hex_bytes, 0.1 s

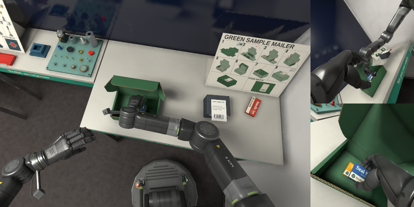R -104 851 280, 1 100 0, 15 0 99, 53, tips 15 12 124, 21 79 125, 4 80 126, -12 79 122, -27 80 109. L -264 680 76, 61 72 34, -59 70 -41, 76, tips 14 -1 124, 21 -91 125, 3 -92 125, -12 -92 122, -27 -94 107. Base. Camera 1715, 0 94 34, 100 0 0

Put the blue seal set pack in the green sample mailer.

7FD8218777FE8048199B88008008008008008008008008008008008008008008008007FA80580080080035A800800800800800800800800800800800800800800800800800800
